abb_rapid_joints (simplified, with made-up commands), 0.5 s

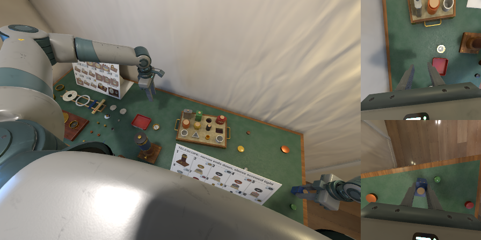R joints 41 83 -90 113 -119 49 -30, 334 -525 66, 1 0 -100, -94 34 0, 33. L joints 81 56 -106 103 79 -68 -30, 557 358 178, 0 0 -100, -99 -17 0, 45. Torso joints 885. Base. Camera 117 21 813, 47 17 -87, 34 -94 0
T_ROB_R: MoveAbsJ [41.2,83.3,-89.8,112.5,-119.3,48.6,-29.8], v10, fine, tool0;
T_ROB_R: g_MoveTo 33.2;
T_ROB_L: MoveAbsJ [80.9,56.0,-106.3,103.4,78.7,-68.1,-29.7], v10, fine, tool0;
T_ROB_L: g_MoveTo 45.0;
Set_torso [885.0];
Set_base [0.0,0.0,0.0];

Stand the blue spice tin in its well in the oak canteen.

T_ROB_R: MoveAbsJ [49.8,79.3,-89.6,121.3,-119.4,61.2,-27.2], v200, fine, tool0;
T_ROB_R: g_MoveTo 23.2;
T_ROB_L: MoveAbsJ [80.9,55.9,-106.3,103.3,78.8,-68.1,-29.8], v10, fine, tool0;
Set_base [0.0,0.1,0.0];
